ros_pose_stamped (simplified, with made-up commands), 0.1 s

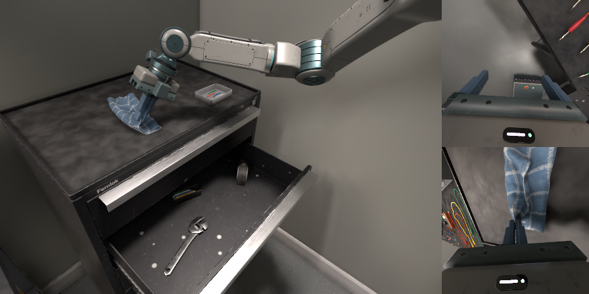R 590 -485 353, 48 25 -84, -70 -47 -54, 2. L 724 239 342, 0 0 -100, 0 -100 0, 110. Camera 435 113 715, -8 -78 -61, -100 7 5
right_pose: {position: {x: 0.5898, y: -0.4851, z: 0.3531}, orientation: {x: -0.844, y: 0.457, z: -0.157, w: 0.233}}
right_gripper: {position: 0.0021}
left_pose: {position: {x: 0.7241, y: 0.2391, z: 0.3425}, orientation: {x: -1.000, y: 0.000, z: 0.001, w: 0.001}}
left_gripper: {position: 0.1100}

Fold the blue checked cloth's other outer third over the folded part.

right_pose: {position: {x: 0.5837, y: -0.4828, z: 0.3606}, orientation: {x: -0.862, y: 0.472, z: -0.115, w: 0.144}}
right_gripper: {position: 0.0001}
left_pose: {position: {x: 0.7243, y: 0.2390, z: 0.3423}, orientation: {x: -1.000, y: 0.000, z: 0.001, w: 0.001}}
